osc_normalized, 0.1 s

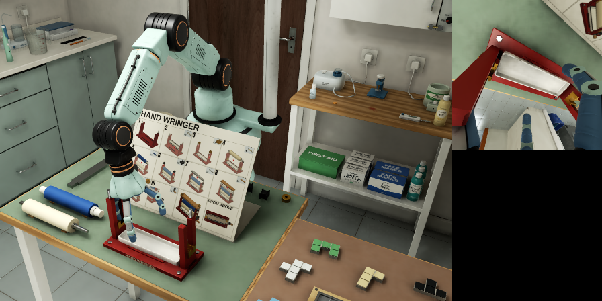R 585 122 85, 1 21 -98, 0 98 21, 128, tips 0 -73 146, 62 36 147, -62 36 147. Base. Camera 1256 750 816, -76 -41 -50, -48 88 1

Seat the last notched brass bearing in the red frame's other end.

[-0.001, 0.028, 0.001, 0.000, 0.000, 0.000, -0.80, 0.000, 0.000, 0.000, 0.000, 0.000, 0.000, 0.000, 0.000, 0.000, 0.000, 0.000, 0.000]
